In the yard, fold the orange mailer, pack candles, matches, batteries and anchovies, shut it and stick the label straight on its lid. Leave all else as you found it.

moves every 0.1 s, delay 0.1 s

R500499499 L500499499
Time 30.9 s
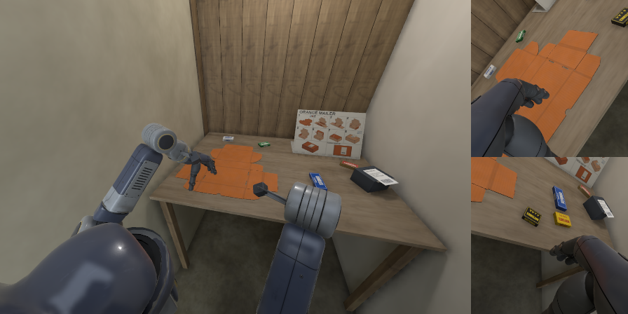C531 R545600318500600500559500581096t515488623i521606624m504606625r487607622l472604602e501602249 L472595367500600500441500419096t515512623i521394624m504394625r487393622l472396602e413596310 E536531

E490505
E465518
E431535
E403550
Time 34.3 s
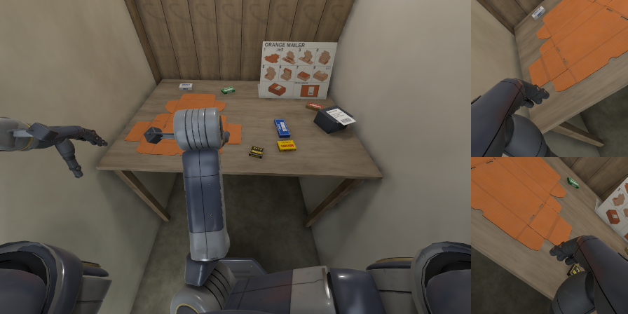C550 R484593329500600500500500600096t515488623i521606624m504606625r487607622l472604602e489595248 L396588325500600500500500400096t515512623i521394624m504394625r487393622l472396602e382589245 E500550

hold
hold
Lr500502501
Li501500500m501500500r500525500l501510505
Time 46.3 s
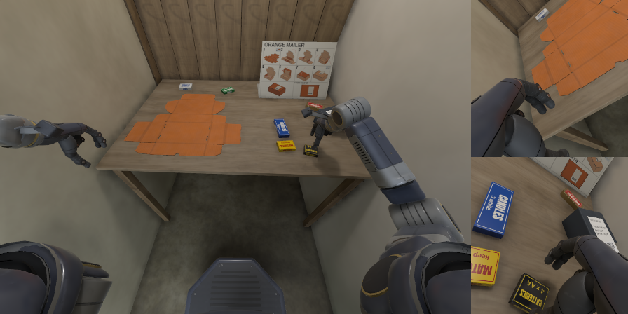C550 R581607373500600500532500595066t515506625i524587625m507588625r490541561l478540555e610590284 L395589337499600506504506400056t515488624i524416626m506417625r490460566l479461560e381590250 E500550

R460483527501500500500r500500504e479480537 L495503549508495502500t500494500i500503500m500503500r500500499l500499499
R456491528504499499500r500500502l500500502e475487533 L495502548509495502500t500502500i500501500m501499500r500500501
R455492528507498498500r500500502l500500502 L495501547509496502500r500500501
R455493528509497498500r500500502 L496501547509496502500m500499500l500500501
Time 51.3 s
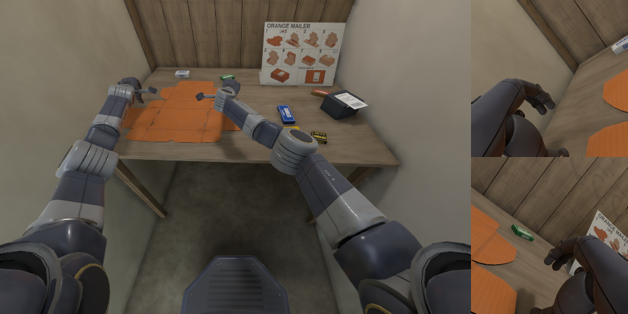C550 R494600429507581559509441580059t515509625i524584625m507583625r490540566l479539559e537572315 L385600433479581555529559424057t515489624i524417626m506417625r490460566l479461560e414577307 E500550

R495507492t500501500i500499500m499500500r499500500 L507507491
R495504492r499500500 L507503492
R496502491499499501500m500501500r500500501 L508502491
R503502488497499501500t501496500 L510502487498503500500
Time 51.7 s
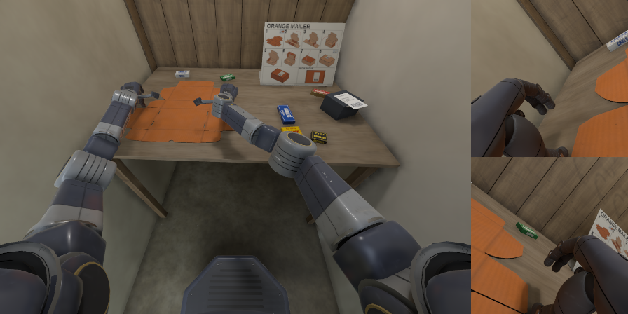C550 R492602427507581559509441580053t514514624i524582625m506583625r489540566l478539559e538574315 L388602431479581555529559424055t515488624i524417626m506417625r490460566l479461560e411582303 E500550

R511502483495499500500t501495500 L513501482496505499500t500503500
R517502478495499500500t501494500 L516501478495506498500t500505500
R519502475495499501500t500492500r500500499e537509501 L519501476495506498500t501506501
R520502475494499501500 L520501475495506498500t501507501
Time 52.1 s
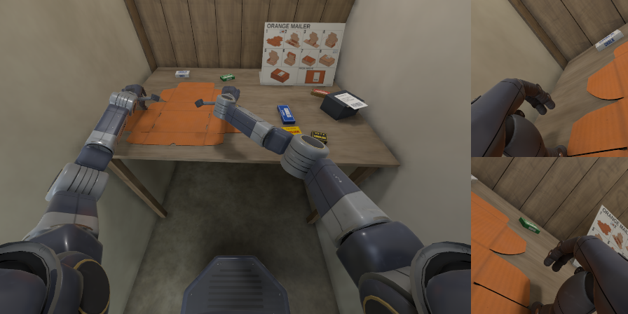C550 R496603419505584554508446584053t516514624i524582625m506583625r490540567l479539560e553578316 L394603423485584552524554420053t514485624i524417626m506417625r490460566l479461560e404587296 E500550

R519502475494499500500t499492500 L520501475495506499500
R519503475494499500500t499492500 L519502475494506499500t502508500
R519503475494499500500 L519503475494506498500
R520503476494499500500t499492500 L519503475494506499500t503508500e491505487
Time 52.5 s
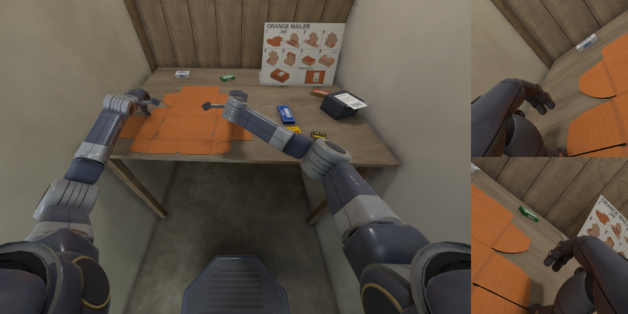C550 R503603409503588547507452588055t516512624i524582625m506583625r490540566l479539559e565582314 L402603412490588546518547414054t514487625i524417626m506417625r490460566l479461560e400591289 E500550

R520504475494499500500e526506494 L520503475494506499500t503508500e491503488
R520504475494499500500t498492500e525505493 L520503475495505499500t503509500e493504489
R519504475494499500500e523507491 L520503475495505499500
R519504475494499500500e522506491 L520503476494506499500t503509499
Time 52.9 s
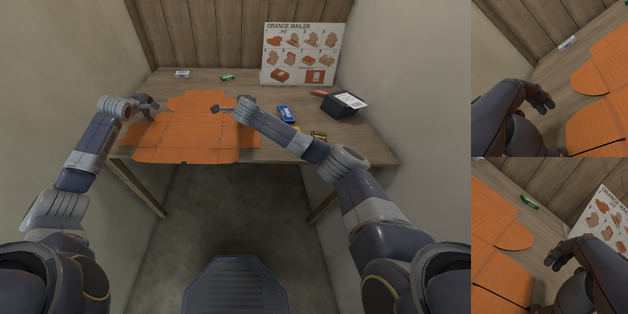C550 R511603398502591541506459591056t516511624i524582625m506583625r490540566l479539559e576584311 L410603401495591541511541409055t514488625i524417626m506417625r490460566l479461560e396593284 E500550

R519504475494499500500 L520503476494506499500
R519504475494499500500 L520503475494506499500t503508499
R519504475494499500500 L520503476495506499500
R517504477494499500500 L518503479495506500500t502507500
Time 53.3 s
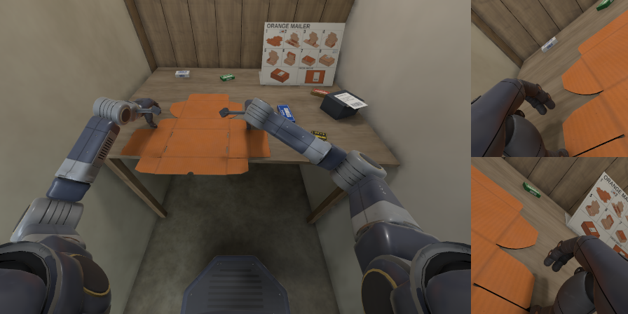C550 R518604388501594533504467594057t515510625i524582625m506583625r490540566l479539559e584586307 L418604390499594533503533406058t515491624i524417626m506417625r490460566l479461560e394594280 E500550

R514504482495499500500 L515503483495506500500
R510502491497499499500 L507501491t502506501
R508498498t498494499 L500497499498501500500t502505501
R508489502e505491501 L495488504
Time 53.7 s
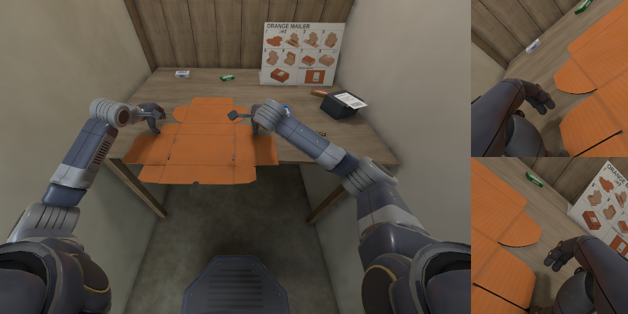C550 R524604382501596528503472596061t515507624i524582625m506583625r490540566l479539559e588587305 L422604385501596527497527404061t517494624i524417626m506417625r490460566l479461560e393594279 E500550

R509481503500500500500t499499500e506487502 L493480505t500501500
R507484502t501504500 L494483502t499496500
Rt501506501 Lt498494500
Rt501505500
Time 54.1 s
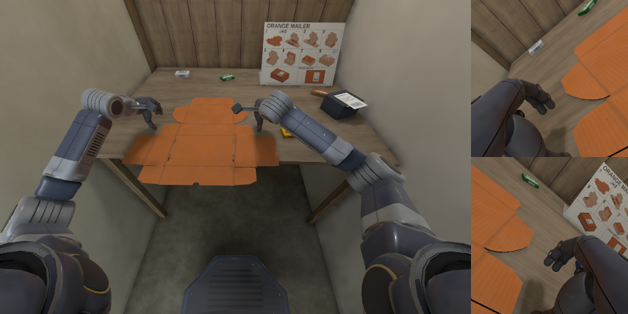C550 R526599383501596528503472596061t514507624i524582625m506583625r490540566l479539559e589583305 L420599386501596527497527404061t516493625i524417626m506417625r490460566l479461560e392590281 E500550

R500500499
hold
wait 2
R500500500 L501498499
hold
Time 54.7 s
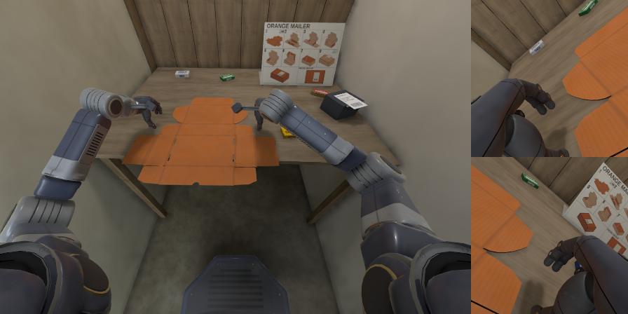C550 R526599383501596528503472596057t515511624i524582625m506583625r490540566l479539559e589583305 L420599386501596527497527404057t515490625i524417626m506417625r490460566l479461560e392590281 E500550

hold
hold
R499494502492509506500 L516499470498505500500t500496500i500505500m500505500e494505486
R498490505484519512500 L531499442496510500500e490510473
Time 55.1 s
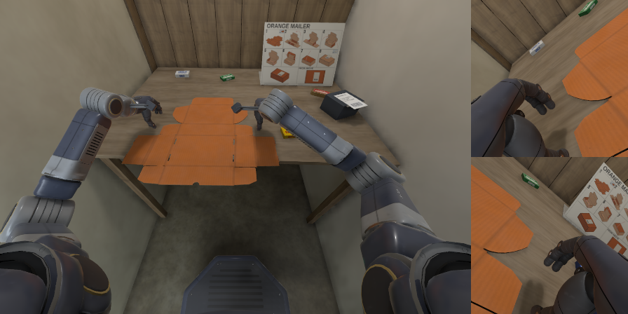C550 R525598384497598520513481597057t515511624i524582625m506583625r490540566l479539559e587582307 L425598377502597525492525404053t515488625i524420626m506420625r490460566l479461560e391591278 E500550

R496488505482523515500 L535499433495512501500t500496500i500505500m500505500e491511472
R497490505484524515500 L534500437494512501500t500496500i500505500m500505500e494508478
R498492507486525516500 L533501442493511501500t500496500i500506500m500505500e496505483
R499493508487526517500 L530500446493510501500t500496500i500506500m500505500e497503487
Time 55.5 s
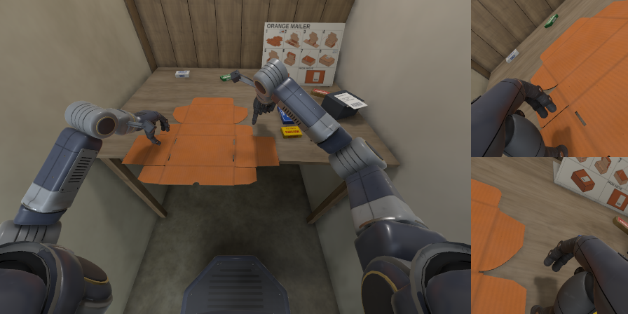C550 R523594386480598502545508589057t515511624i524582625m506583625r490540566l479539559e576576314 L437599354504598519478519404043t515484625i524426626m506425625r490460566l479461560e388595268 E500550

R499494508488527517500 L527500450494510501500t500495500i500506500m500505500e497501490
R499495508490528517500 L525500454494509501500t500495500i500506500m500505500e497500493
R499496509491530517500 L523500459494509501500t500495500i500506500m500505500e498498497
R499498510492532518500 L521500463494508502500t500495500i500506500m500505500e498497500
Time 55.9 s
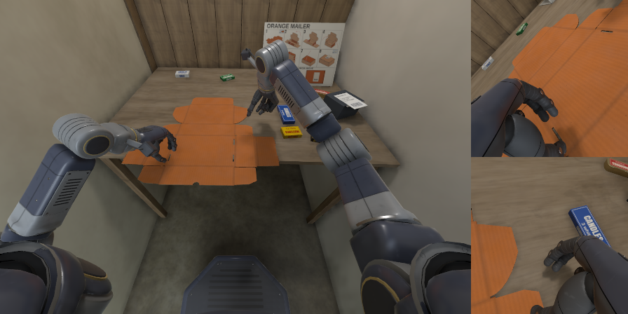C550 R521592390452588502574539555057t515511624i524582625m506583625r490540566l479539559e567572316 L449599333504600509463510407029t515478625i524434626m506432625r490460566l479461560e387595264 E500550

R499501511494534520500 L518501468495508502500t500495500i500506500m500505500e498496502
R499503511496537522500 L515501472495507502500t500495500i500506500m500505500
R499505510498537522500 L513501477495507502500t500495500i500506500m500505500
R498506508500536520500 L511502481495507502500t499494500i500506500m500505500
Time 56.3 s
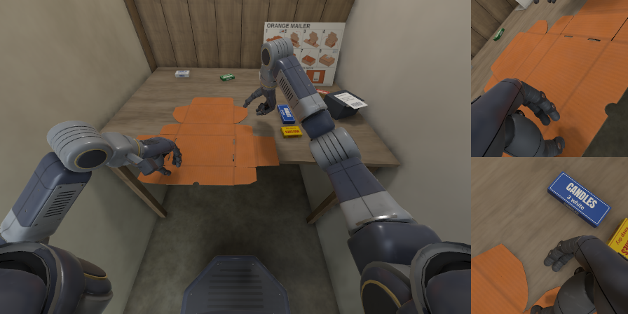C550 R520592396435572525576563515057t515511624i524582625m506583625r490540566l479539559e563574316 L454599322501600503455503411018t516473625i524441626m506438625r490460566l479461560e386593265 E500550

R497507507502533518500 L508509486495506502500t499494500i500506500m500505500
R496507506503528515500e500519494 L506516490496504502500t500494500i500507500m500505500
R495507505503521511500e499513496 L504518494t500494500m500505500
R495506504502514507500 L501517498499501501500t500494500m500505500
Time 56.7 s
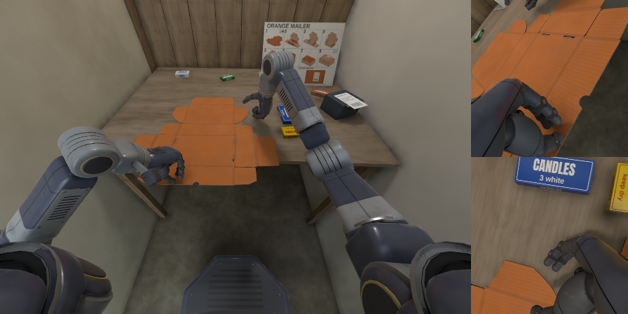C550 R518596400438555556559580487057t515511624i524582625m506583625r490540566l479539559e563582314 L457606317499600497449497414003t515465625i524448626m506445626r490460566l479461560e387596264 E500550

R493504503501507504500 L500516500t500494500m500505500
R491503503 L500515501500500500500t500494500m500504500
R488502504 L500509501t500495498i499502499m500502499
R484499504 Lt501486495i498507497m500506497r500500498l500500498
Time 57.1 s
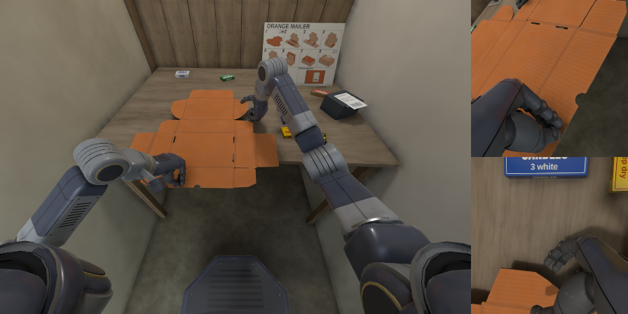C550 R513597402439553558557581485057t515511624i524582625m506583625r490540566l479539559e560583314 L456611318498600497449497414000t515459624i524450626m506450625r490460566l479461560e389600260 E500550

R480498504 L501500499t503476489i497512495m499511494r500500497
R479499504 Lt503480491i497510495m499509495r500500497l501500497
R482500503 Lt501489496i498505498m500504498r500500497l501499497
R487499501 L501497500501500499500t501499500i499500500m501499501r500500497
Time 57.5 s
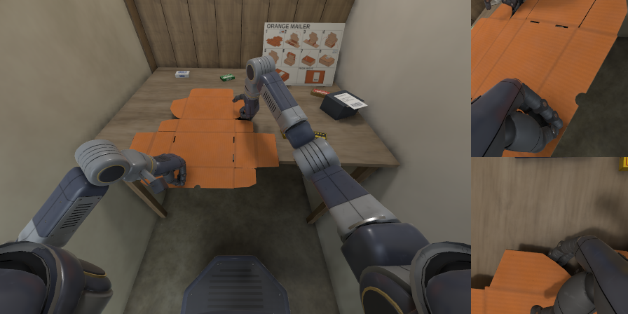C550 R505597404439553558557581486057t515511624i524583625m506583625r490540566l479539559e553579316 L457611318498600497449497414000t515456623i523451625m505451624r490460563l479460557e389600260 E500550

R494497500 L500485503503498494500t500500499r500500497l501500498
R499495500 L500473507505495489500t500499499i500501499r500499497l500500498
R500493498 L501473512507494486500r500499499e502506494
R500492498 L501480516510493485500
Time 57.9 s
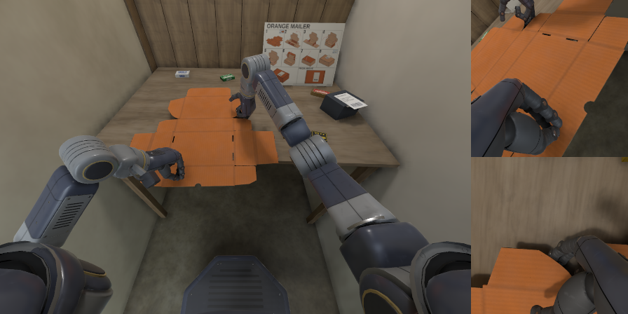C550 R503595404439553558557581486057t515511624i524583625m506583625r490540566l479539559e552578316 L457603322512599504454509412000t515458623i524450625m506450625r490459559l479460554e390601258 E500550

R500494498 L501490524514491482500
Ri499500500 L502497531517490479500l500500501
L504501538521489478500m500501499
L504502541524489479500i499502500
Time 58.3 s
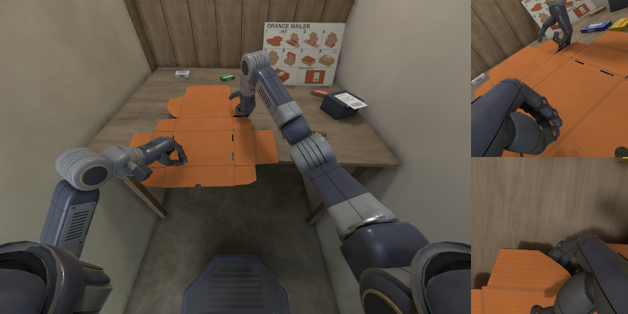C550 R503594404439553558557581486057t515511624i523583625m506583625r490540566l479539559e551577316 L459600339541584536479547414000t515458623i524449625m506450625r490459560l478460555e405619247 E500550

L504502535521491484500e556533479
L503504525515494490500
Ri501500500 L502512513508497495500
L501519503
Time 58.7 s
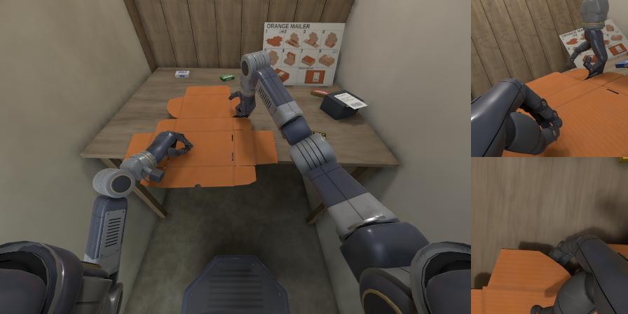C550 R503594404439553558557581486057t515511624i523583625m506583625r490540566l479539559e551577316 L460603349548570553492564423000t515458623i524450626m506450625r490459560l478460555e424630240 E500550

R501499499 L501519499501499500500
R501498498501499499500 L501514499
R501490495501496498500i500499500 L501512499t500495499i499508497m500503499r500500501l501500501
R500482492502492496500i500498500 L502512500r500500502
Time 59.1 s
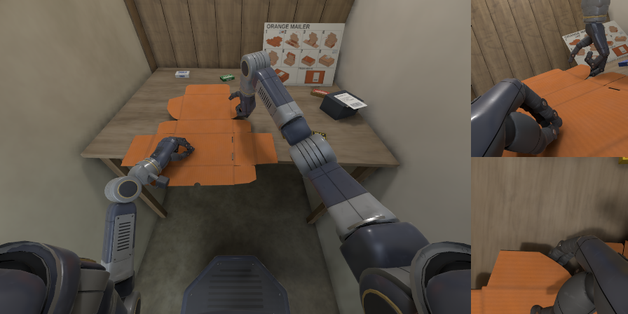C550 R503592403437554556559580489058t515511624i524584625m506584626r490540566l479539559e552577317 L460607349548568556494566425000t516455623i525450626m506447625r490459561l479460555e433632237 E500550

R499477487504490493500
R498476482507488490500 L502511501l500501501
R498475475512485487500i500498500m499497499e517505499
R498475467517482485500i500498500e524511497
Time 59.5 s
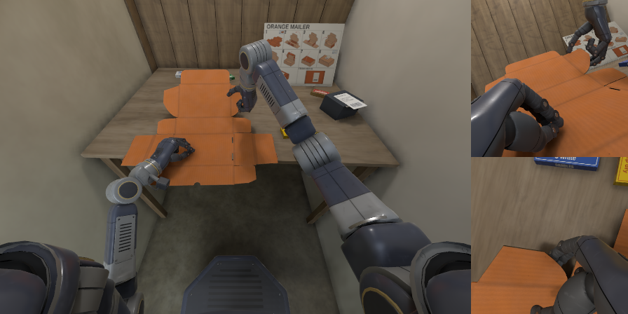C550 R502581394436557552571569513058t515511624i524583625m506585626r490540566l479539559e556577317 L460607349548568556494566425000t516454623i526450625m506447625r490459562l478461556e434632237 E500550

R499480462522481485500m499496499e529521492
R500486460526480486500m500496499e533527487
R501493456529479488500e539534480
R502499452530477489500m500495498e543538472
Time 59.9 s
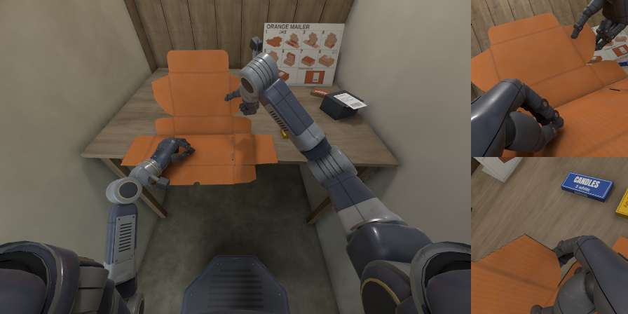C550 R502577379432551553573544552058t515511624i524583625m506585626r490540566l479539559e571589311 L460607349548568556493566425000t516454623i526450625m506447625r490459562l478461556e434632237 E500550

R503503451530477490500e543541463
R504505452529479493500m500495499e540542454
R503508455524483496500i500501500e531541449
R502512459519488498500e520538447
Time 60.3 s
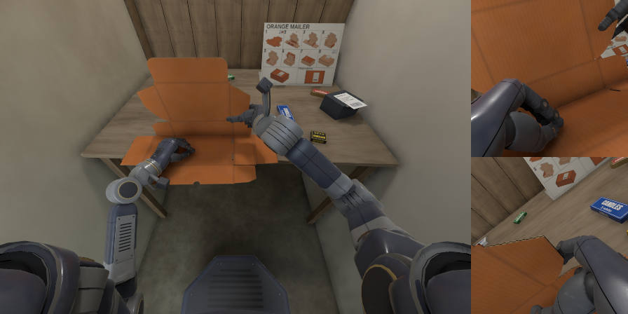C550 R504580357421536549554503584057t515511624i524582625m506584625r490540566l479539559e587607292 L460607349548568556493566425000t516454623i526450625m506447625r490459562l478461556e434632237 E500550

R501517464515491499500e512537443
R501521467512493499500e506535438
R500520473509495500500e502526443
R500516481506496500500e501516456 Le496499500
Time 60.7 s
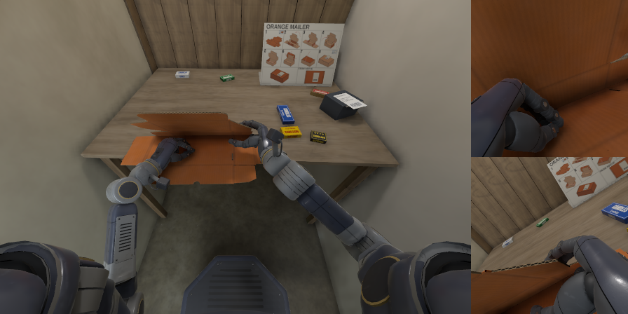C550 R504588344417528547546488588057t515511624i524583625m506583625r490540566l479539559e590621267 L460607349548568556493566425000t516454623i526450625m506447625r490459562l478461556e434632237 E500550

R500507493m500496500e501506482
R500497506499500500500e502496511
R501489518495501498500
R502483528492502497500
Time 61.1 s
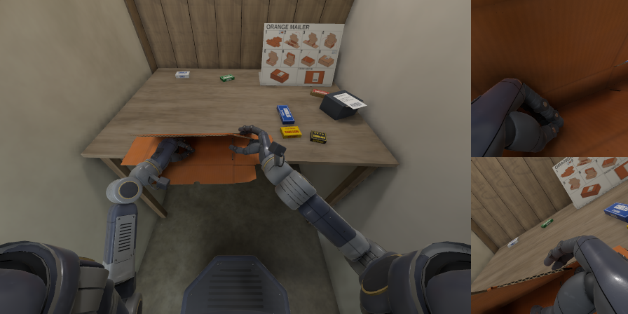C550 R505585348417531546546490588055t515511624i524583625m507580625r490540566l479539559e591620269 L460607349548568556494566425000t516454623i526450625m506447625r490459562l478461556e433632237 E500550

R503481533491503496500m499500500
R505484536491503496500m499501500e505463547
R511490536491499493500
R519497536491495489500m500502500
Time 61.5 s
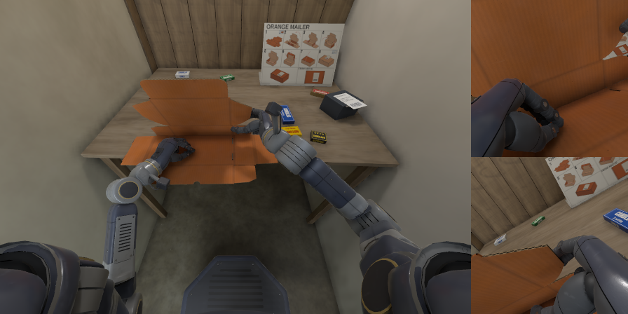C550 R508580363421545541545498589056t515511624i524583625m506581625r490540566l479539559e594604289 L460607349548568556494566425000t516454623i526450625m506447625r490459562l478461556e433632237 E500550

R530504538490490484500
R539509540490485480500m501502500
R532507530493487484500
R515503513497494493500
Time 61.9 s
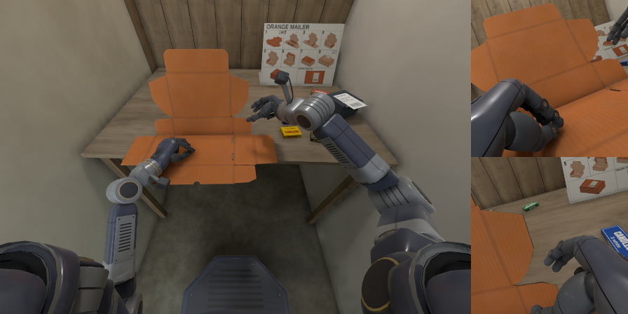C550 R521584376428566523530500595057t515511624i524583625m506583625r490540566l479539559e603587294 L460607349548568556494566425000t516454623i526450625m506447625r490459562l478461556e433632237 E500550

hold
hold
hold
hold
hold
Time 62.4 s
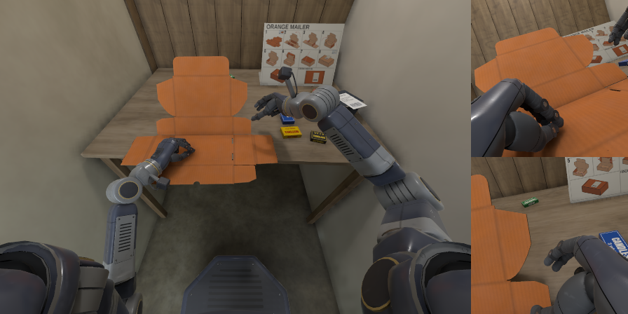C550 R522584376429567522529500596057t515511624i524583625m507583625r490540566l479539559e604587294 L460607349548568556493566425000t516454623i526450625m506447625r490459562l478461556e433632237 E500550

hold
R499500501
Re502497500
R500500500
hold
L502507501t500499499i497506498r500500501
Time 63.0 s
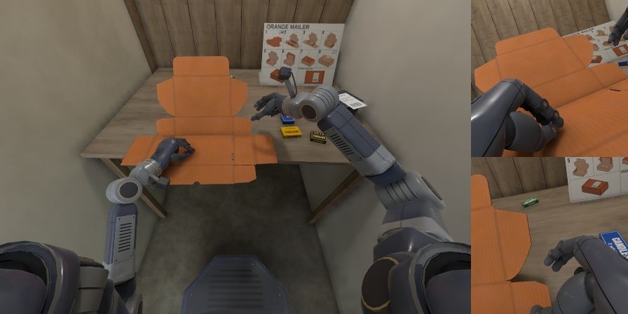C550 R522584376429567522529500596057t515511624i524583625m507583625r490540566l479539559e604586294 L460607349548568556493566425000t516454623i526450625m506447625r490459562l478461556e433632237 E500550

L500499502t500505501i498500500m500499500r500500502l501500501
R500502501499498498500 L499492502497502501500t499515502i500491501m500490500l500500502
R503510502498490489500 L499491504495505503500t499519502i499487500m500486500r500501503l500500502
R506517504497483481500 L499493507492510506500t500516501i500483501m500486500r500500502l500500502
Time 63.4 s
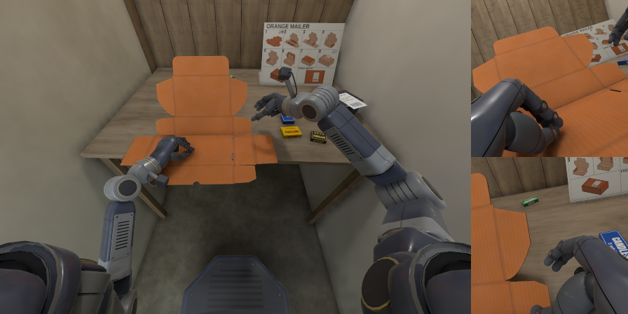C550 R522586376432572516523500597057t515511624i524583625m507583625r490540566l479539559e604584294 L459605350548572551489562422007t515464624i525445627m506439625r490459564l478461558e422629240 E500550

R507519505497481480500 L499496513487516512500t500513500i500487498r500500502e439465550
R505518505498483481500 L499497518484522518500t499511500i499492499e447455567
R504517504499486484500 L501496520484526523500t497510500e458444574
R503515504500489487500 L502496519486529526500t496508501
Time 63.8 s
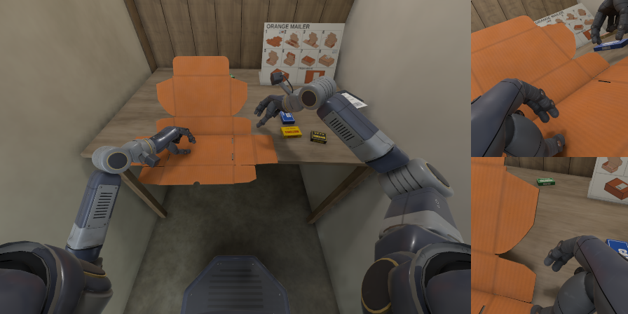C550 R526594378451587500500500600057t515511624i524583625m507583625r490540566l479539559e603577299 L459604355541588524458541419028t517475624i524432625m506431625r490459566l479461559e399610267 E500550

R502512502501492491500 L503496517491529526500
R500510500501495494500 L504495514495528525500t500498501
R492508499501497497500 L503496510498522520500t501495500
R485507498 L502499506500515514500
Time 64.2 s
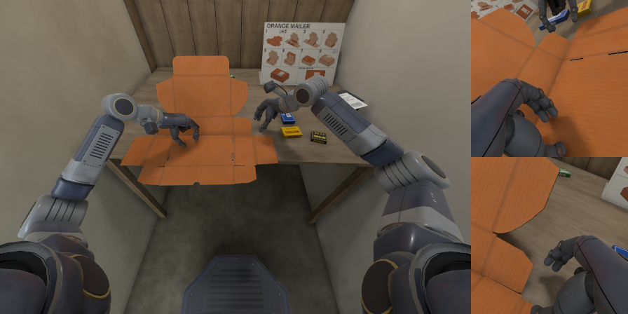C550 R525600379463593495489500599057t515511624i524583625m507583625r490540566l479539559e600576300 L459603361506600500416505445031t515478625i523432625m506431625r490459566l479461559e397587289 E500550

R481505498 L500504503500508507500
R481503497e491497508 L500508500
R488498493 L500512499
R496493487 L500514499
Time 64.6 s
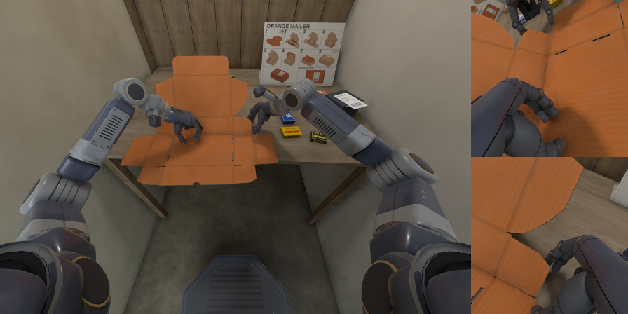C550 R518602378463593495488500599057t515511624i524583625m507583625r490540566l479539559e598575303 L459606362500600499412500452029t515476624i523432625m506431625r490459566l479461559e399586292 E500550

R500490481 L500511499t500499500
R500490477
R497491475500500499500 Li501499500
R493493473500500497500
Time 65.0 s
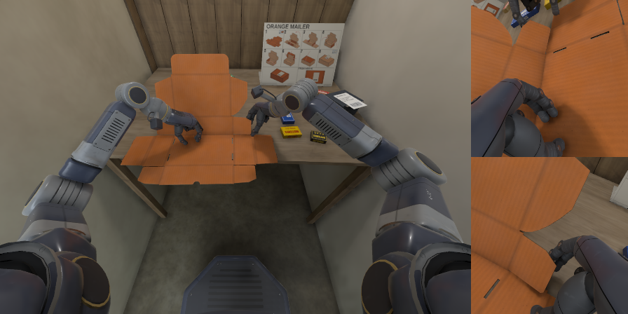C550 R518597368463593496489500599058t515511624i524584625m507583625r490540566l479539559e601575301 L459606363500600500413500451030t515476624i523432625m506431625r490459566l479461559e399587293 E500550

R488494474500500495500i500498500e500489503
R485495477500500494500e495486507 Lt500497500i500501500m500501500
R481495484500500493500i500497500e487483513 Lt501493499i500503500m500503499r500500498l500500498
R477496489500499492500e481480517 Lt501491499i499504500m500504499r500500497l501500497
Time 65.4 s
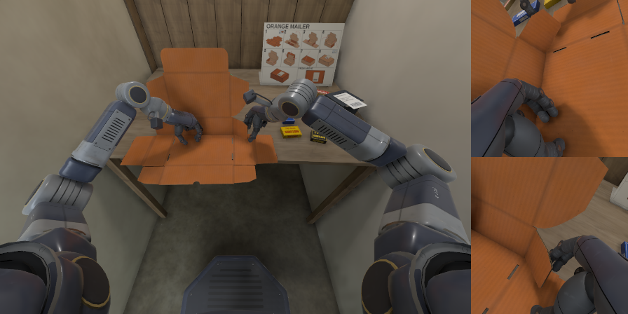C550 R512595359471596497489500599057t515511624i524584625m507583625r490540566l479539559e599570304 L459607363500600500413500451029t515476624i524432625m506432625r490459566l478461559e399587293 E500550

R475496493501499491500e475480519
R475497496501500490500 Lt501492499r500500497l501499497e498503496
R475499502501500491500 Lt501493499i500502499m500499500r500500497
R475500507501500493500 Lt501495499i500501499l500500498
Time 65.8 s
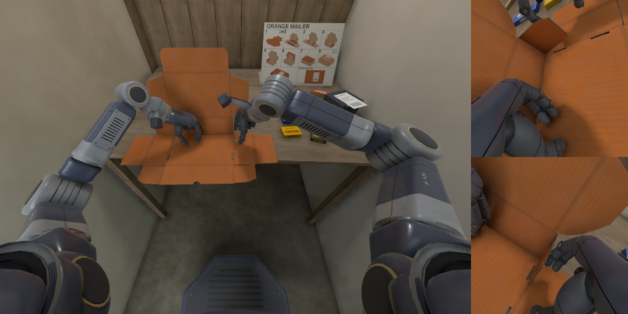C550 R502594358484599498489500599056t515511624i524582625m507583625r490540566l479539559e587561312 L459607363500600500413500451027t515476624i523432625m506435624r490459562l479460555e399586293 E500550

R477502513501500493500 Lm500498501r499499498l500500499
R479503516501500494500 Lt500498500i500499501r499499500
R484503515500500496500i500501500 Lt500496500l500500501
R491501511501499498500 Lt500495500i500500501
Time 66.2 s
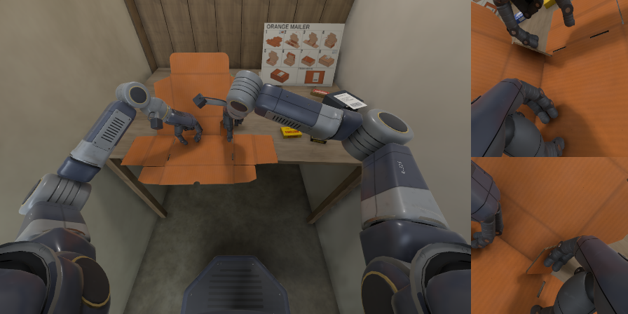C550 R493595363493600499489500599056t515511624i523581625m507583625r490540566l479539559e575558316 L459607363500600500413500451026t515475624i523434625m506433625r490459561l479460555e399586293 E500550

R504494501504497501500 Lt500496500i500499500
R517485491506494505500i501502500 Lt500497500
R533474483509490509500e554504479 Lt500498500i500498500m500499500
R539469474512486512500e567510467 Lr500500501l501500501
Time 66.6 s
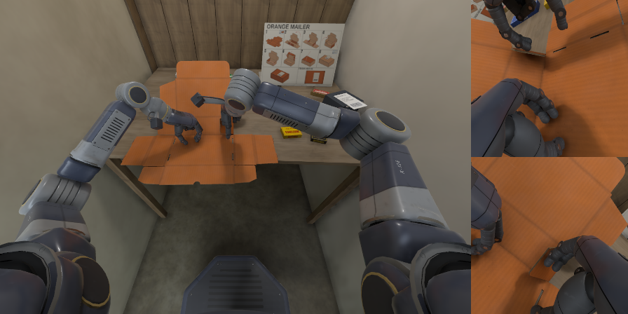C550 R500589361487599507481491598057t515511624i524583625m507583625r490540566l479539559e586559312 L459606363500600500413500451026t515475624i523434625m506433625r490459561l478460555e399585293 E500550

R517478457516482512500e553521468 Lt500499500r500501502
R488492442519479510500e529526477 Ll500500502
R473502439519480508500e516530485 Lt500498500
R474507443517482508500e508534487 Lt501496500i500499500
